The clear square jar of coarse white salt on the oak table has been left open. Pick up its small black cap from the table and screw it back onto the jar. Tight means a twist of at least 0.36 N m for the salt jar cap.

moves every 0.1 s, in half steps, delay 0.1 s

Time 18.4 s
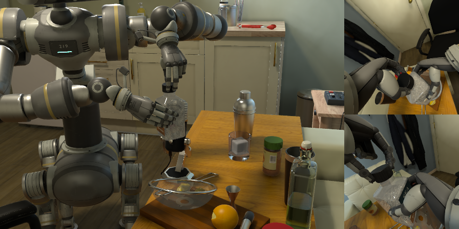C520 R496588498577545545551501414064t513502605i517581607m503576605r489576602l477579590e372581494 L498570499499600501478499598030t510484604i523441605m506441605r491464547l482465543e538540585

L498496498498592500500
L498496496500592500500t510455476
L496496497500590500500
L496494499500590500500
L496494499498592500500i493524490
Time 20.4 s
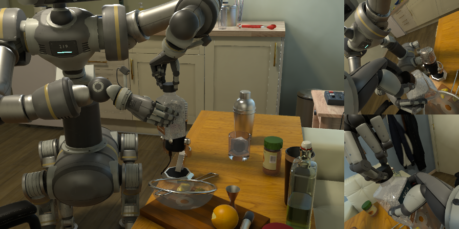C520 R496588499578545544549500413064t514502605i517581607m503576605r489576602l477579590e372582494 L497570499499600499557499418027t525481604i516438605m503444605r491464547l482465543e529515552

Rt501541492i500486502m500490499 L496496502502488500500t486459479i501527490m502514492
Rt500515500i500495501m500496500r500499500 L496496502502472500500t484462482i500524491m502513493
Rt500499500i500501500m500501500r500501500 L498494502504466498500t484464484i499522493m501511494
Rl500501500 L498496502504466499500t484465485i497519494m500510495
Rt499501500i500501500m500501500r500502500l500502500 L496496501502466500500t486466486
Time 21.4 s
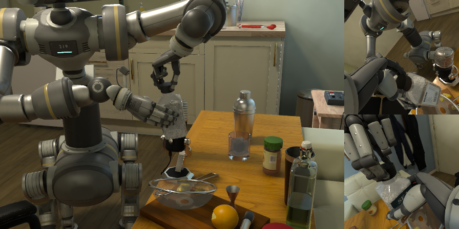C520 R495588498577546545550500413077t514494604i517584606m503584605r489584602l477583588e372582494 L497570499500600500587500450028t499481602i521442605m507438606r491464547l482465543e532518559

R478498489t499496499i501506498m500504500r500504500 L552500512500476500500t512473492
R468498486r500502500l500500501 L572502515500466500500t513472492
R455496480t500502501 L587502517500458500500t514472491i497512496
R446494473i499500500l500499500e444478485 L591504519500456498500t514471491
R440490473i500499500e440474486 L591504519500454498500
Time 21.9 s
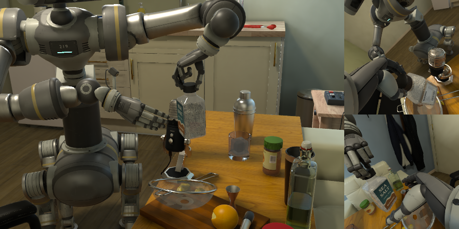C520 R487588494577546545550500414081t512489603i518590604m503590605r489590602l477586587e364580492 L515571502499600500598501478030t504483604i521441605m507439605r491464547l482465543e536525570

R438486476e438474488 L593502518500454500500t510470490i497514496
R439482478 L593502518500456500500
R439478482 L593504518500456498500m499514495
R444478487 L591504519500454498500
R452480490 L591504519500454500500
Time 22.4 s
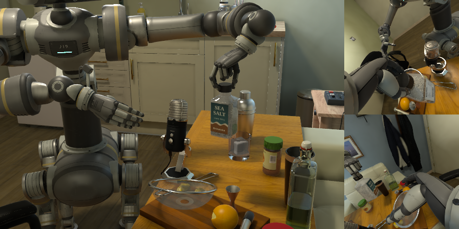C520 R472584488577546545550500414081t512490603i518589604m503590605r489590602l477585587e347573489 L538573507500600500599500517031t511484604i521440605m506440605r491464547l482465543e538536581

R463484493 L591512517500454500500
R471486494 L589522517500454498500
R479490497 L583534516500456498500t505469489i498516495m499513495
R486494498 L574548515500456500500
L560564512500454500500
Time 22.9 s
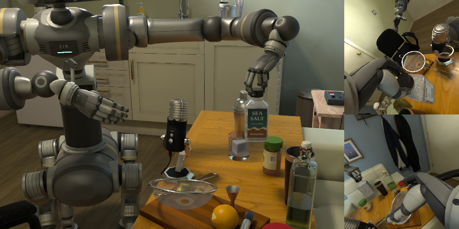C520 R462580486577546545551500414081t512490603i518589604m503590605r489590602l477586587e338568489 L565580512500600500580500561031t512484604i521440605m506440605r491464547l482465543e538541584

L547576508500454498500
L533584504500456498500
L523588503500456500500e495530525
L514590502500454500500e493528527
L512586502500456500500e493524523
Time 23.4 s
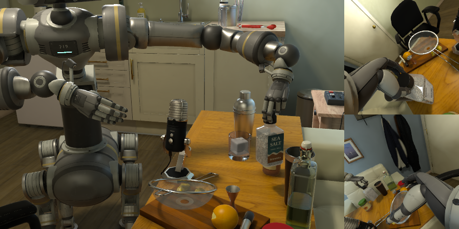C520 R461580486577546545551500414081t512490603i518589604m503590605r489590602l477586587e337568489 L575604514499600500546500589031t512484604i521440605m506440605r491464547l482465543e538549589

L510576501500466498500e497514508
L508562499500478498500t505469489i497516495m499513496e500502498
L504544499
L504532501
L504518499498500500500e500502488
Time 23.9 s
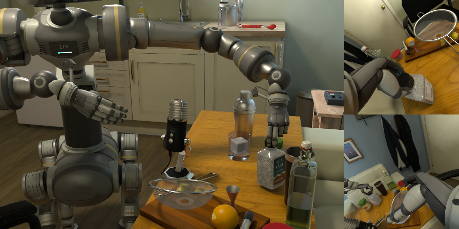C520 R461580486577546545551500414081t512490603i518589604m503590605r489590602l477586587e337568489 L577622514500600500525500597031t514484604i520440605m505441605r491464547l482465543e537552590

L502508500e499512496
L500506500e498512500
L500504500e498510500
hold
hold
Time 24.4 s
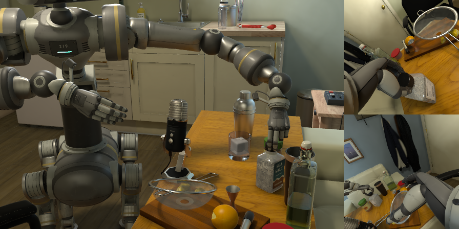C520 R461580486577546545551500414081t512490603i518589604m503590605r489590602l477587586e337568490 L578624514500600499525501597031t514484604i520439605m505441605r491464547l482465543e537553589

hold
hold
Lt502469489i498517495m500512495
hold
hold
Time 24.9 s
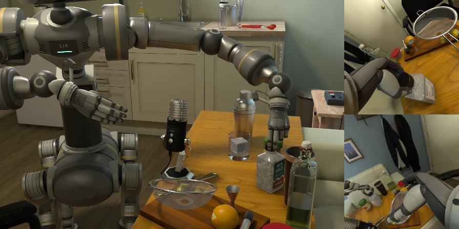C520 R461580486577546545551500414081t512490603i518589604m503590605r489590602l476587586e337568490 L578625514500600500525500597031t514484604i520440605m505441605r491464547l482465543e537554589

L500502500t501482496i499509498m500507498
Lt501498500i500501500m500501500
Lt501501500i500499500m500500501
Lm500499500
Lt501500500i500499500
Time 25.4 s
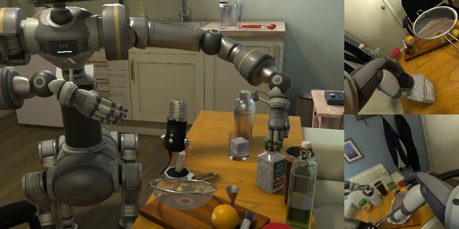C520 R461580486577546545551500414081t512490603i518589604m503590605r489590602l476587586e337568490 L578625514500600500525500597034t513486605i520439605m505440605r491464547l482465543e537554589

Lt501500500i500499500m500499500
Lt501503499i500495500m500495500
Lt501507499i500492500m500491500r500500503l500500502
Lt500508499i500490500m500487499r500501503l500501503
L500496498t499508500i500489500m500489500r500502506l501502505
L502490500t499508501i500489500m500490500r500500503l500501503
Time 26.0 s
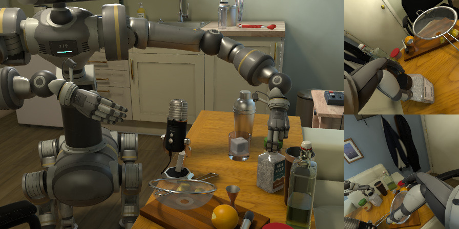C520 R461580486577546545551500414081t512490603i518589604m503590605r489590602l476587586e337568490 L578625514500600500525500597050t514492604i520430605m505430605r491465549l481466545e537554589

L502482500t499509501i499489500m500491500r500500503l500500503
L498468500t500510500i499490499m500490500
L496454501t500510499i500492499m500490500r500500502l501500502
L491440505
L481428510r500500501
